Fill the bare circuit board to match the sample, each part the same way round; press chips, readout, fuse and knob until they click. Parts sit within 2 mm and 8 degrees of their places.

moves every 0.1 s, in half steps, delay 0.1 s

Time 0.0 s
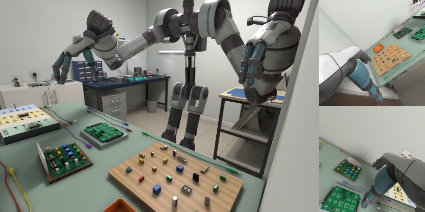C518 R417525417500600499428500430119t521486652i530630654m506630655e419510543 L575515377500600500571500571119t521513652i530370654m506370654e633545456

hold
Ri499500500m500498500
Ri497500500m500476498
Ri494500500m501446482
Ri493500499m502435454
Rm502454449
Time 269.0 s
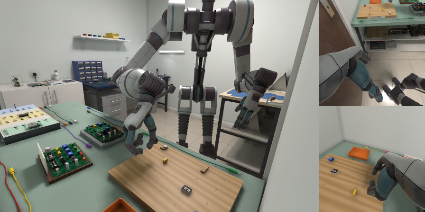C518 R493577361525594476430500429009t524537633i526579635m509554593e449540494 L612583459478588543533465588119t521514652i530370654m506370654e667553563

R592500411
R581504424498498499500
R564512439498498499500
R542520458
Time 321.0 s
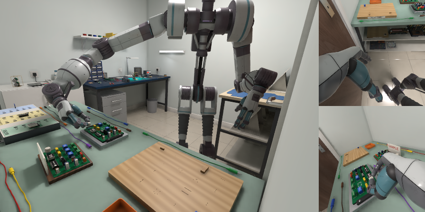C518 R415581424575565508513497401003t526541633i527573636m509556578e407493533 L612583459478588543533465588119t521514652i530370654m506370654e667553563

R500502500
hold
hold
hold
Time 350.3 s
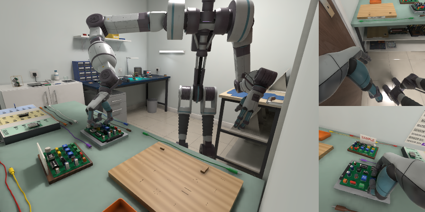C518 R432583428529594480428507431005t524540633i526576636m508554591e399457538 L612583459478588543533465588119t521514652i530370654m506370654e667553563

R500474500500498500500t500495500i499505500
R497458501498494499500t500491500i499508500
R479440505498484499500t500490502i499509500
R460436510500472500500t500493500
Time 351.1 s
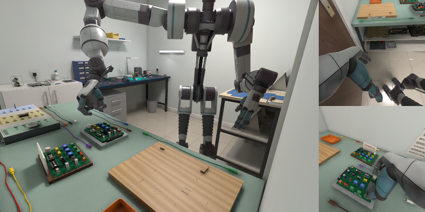C518 R420568432532594487448506415022t524529633i525587636m509555593e400429534 L613583459478588543533465588119t521514652i530370654m506370654e667553563

R463502511501486498500
R478500507500490500500
hold
R497500501
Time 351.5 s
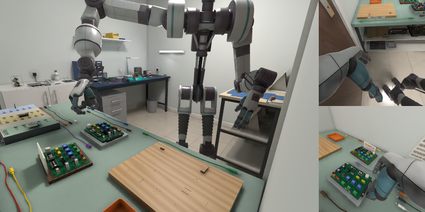C518 R413568435534594490457506410022t524529633i525587636m509555593e400429536 L612583459478588543533465588119t521514652i530370654m506370654e667553563

hold
R498500499
hold
hold
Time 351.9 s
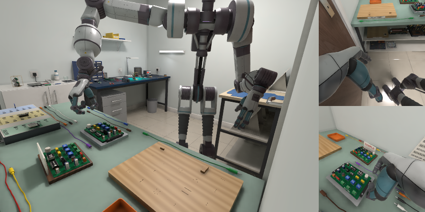C518 R413568435534594490456506410022t524529633i525587636m509555593e400429536 L612583459478588543533465588119t521514652i530370654m506370654e667553563

hold
hold
hold
hold
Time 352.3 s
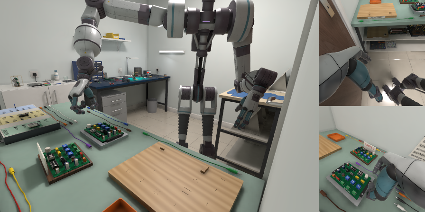C518 R413568435534594490456506410022t524529633i525587636m509555593e400429536 L612583459478588543533465588119t521514652i530370654m506370654e667553563

hold
hold
hold
hold
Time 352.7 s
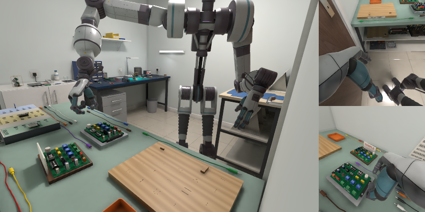C518 R413568435534594490456506410022t524529633i525587636m509555593e400429536 L612583459478588543533465588119t521514652i530370654m506370654e667553563

done
